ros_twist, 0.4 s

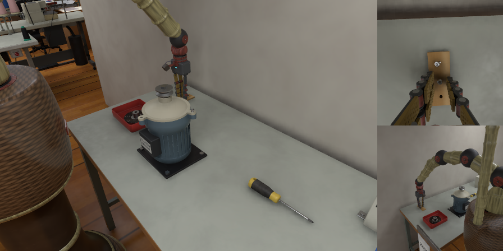R 725 278 29, 0 0 -100, 23 -97 0, 24. Base. Camera 278 -806 623, 33 76 -55, 90 -43 -5

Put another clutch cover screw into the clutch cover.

twist: {linear: {x: 0.000, y: 0.001, z: 0.001}, angular: {x: 0.00, y: 0.00, z: 0.00}}
gripper: {position: 0.007}
cmd_vel: {linear: {x: 0.000, y: 0.000}, angular: {z: 0.000}}
